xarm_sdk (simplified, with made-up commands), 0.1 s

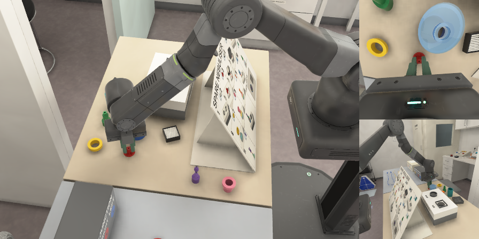R 673 96 822, 0 0 -100, -97 -25 0, 13. Base. Camera 511 755 1737, 1 -65 -76, -100 -3 1
arm.set_servo_cartesian([673.0, 95.9, 822.4, -179.9, 0.0, -75.3])
arm.set_gripper_position(98)
base.move(0.0, 0.0, 0.0)

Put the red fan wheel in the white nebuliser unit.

arm.set_servo_cartesian([672.8, 95.6, 828.4, -179.9, 0.0, -75.3])
arm.set_gripper_position(85)
base.move(-0.1, 0.0, 0.0)
